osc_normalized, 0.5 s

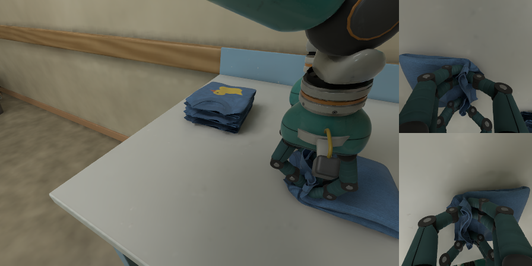R 503 -118 820, -14 -13 -98, -25 -96 16, 0, tips 0 -6 138, 12 11 142, -12 10 142. L 418 -96 821, 8 -16 -98, 25 96 -14, 0, tips 0 7 139, 12 -11 143, -12 -11 143. Base. Head 14 35. Camera 193 22 1054, 79 20 -58, 25 -97 0

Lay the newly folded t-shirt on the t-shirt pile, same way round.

[-0.009, -0.029, 0.000, -0.078, 0.017, 0.001, 1.00, 0.000, -0.005, 0.022, 0.000, -0.006, 0.013, 0.000, -0.010, 0.012, -0.007, -0.028, -0.003, -0.081, 0.018, 0.001, 1.00, 0.000, 0.001, 0.016, 0.000, 0.007, 0.007, 0.000, 0.009, 0.006, 0.000, 0.000, 0.000, 0.000, 0.000]
